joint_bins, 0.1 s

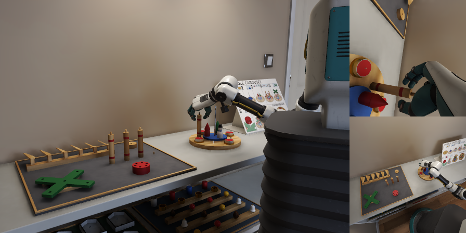R joints 8 24 111 3 -66 -31, 508 -410 941, 28 -61 -74, 91 41 0, 32, tips 15 23 124, 24 71 125, 6 71 125, -10 40 66, -22 39 60. Torso joints 377. Base. Camera 68 797 1205, 42 -89 -20, -90 -43 0

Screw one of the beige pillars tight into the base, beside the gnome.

128 128 128 128 128 128 67 128 132 127 128 126 128 128 126 127 128 128 127 128 128 127 128 128 128 128
